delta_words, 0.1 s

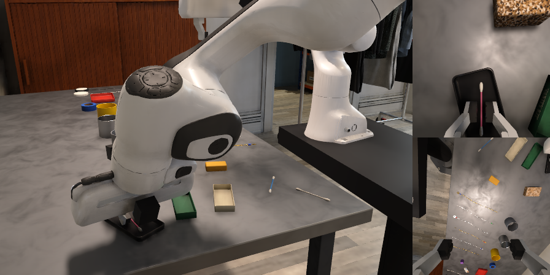R 30 72 894, 0 100 -3, -80 -2 -61, 80. L -132 349 575, -24 90 36, 83 0 55, 11. Camera 367, 0 34 94, 100 1 0

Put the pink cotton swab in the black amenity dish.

L up 3 open 5
